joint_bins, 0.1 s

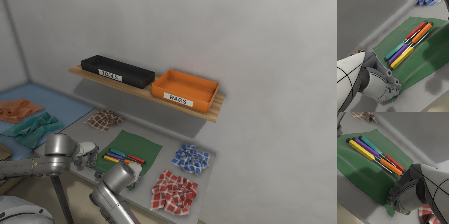R joints 18 31 -57 124 -2 -87 62, 488 -98 16, 2 0 -100, 99 10 2, 0, tips 18 49 132, 22 57 136, 5 48 132, -11 52 132. L joints 15 30 -53 124 -2 -86 57, 493 110 17, 2 0 -100, -99 11 -2, 0, tips 17 -44 134, 27 -48 134, 8 -54 136, -12 -51 131. Torso joints 761. Base. Camera 62 -352 752, 78 25 -57, 38 -91 13

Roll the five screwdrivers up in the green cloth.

128 128 128 128 128 128 128 0 128 128 128 128 128 128 128 128 128 128 128 128 128 128 128 128 128 128 128 0 128 128 128 128 128 128 128 128 128 128 128 128 128 128 128 128
